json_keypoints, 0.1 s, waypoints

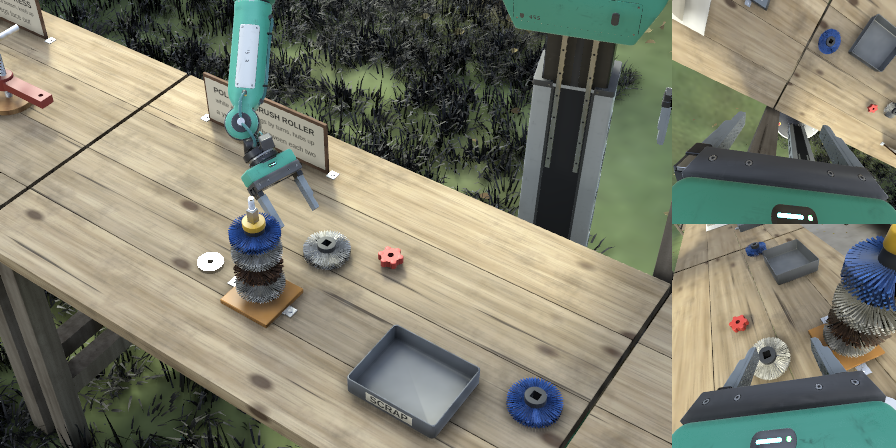R 446 -466 118, 42 67 -61, 85 -53 0, 77. L 475 249 486, 0 0 -100, 0 -100 0, 110. Camera 1862 149 1518, -69 -26 -68, -32 95 -3
{"right": {"points": [395.2, -546.2, 191.6, 404.9, -440.2, 118.0, 486.7, -491.9, 118.0]}, "left": {"points": [475.1, 249.2, 606.1, 474.9, 184.3, 486.1, 474.8, 314.3, 486.2]}}

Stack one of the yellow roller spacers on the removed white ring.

{"right": {"points": [421.9, -603.1, 245.0, 435.7, -499.8, 171.5, 508.8, -545.9, 171.2]}, "left": {"points": [475.6, 248.4, 606.0, 475.5, 183.4, 486.0, 475.5, 313.4, 486.0]}}
